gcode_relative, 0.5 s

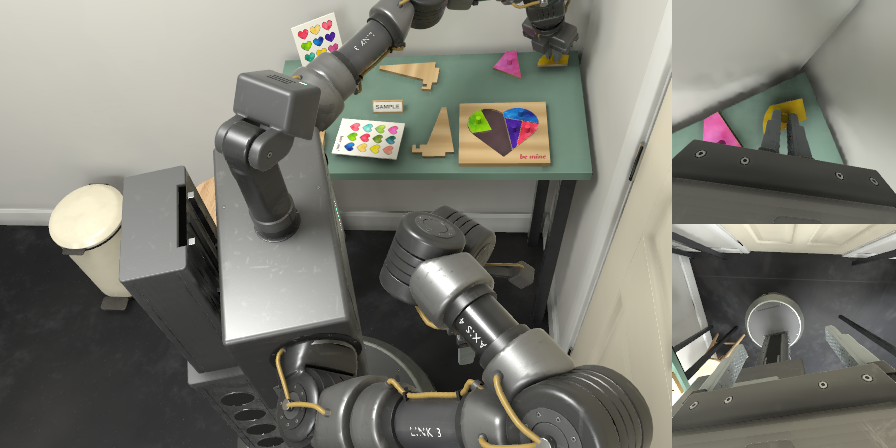R 276 -155 257, 0 0 -100, 0 -100 0, 110. L 684 555 34, 27 21 -94, 61 -79 0, 11. Base. Camera 173 -572 1152, -4 57 -82, 98 -14 -15

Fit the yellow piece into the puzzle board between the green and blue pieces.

T2 G91 G1 X-60.6 Y-44.5 Z23.1 A0.2 B0.1 C-23.0 S0.0
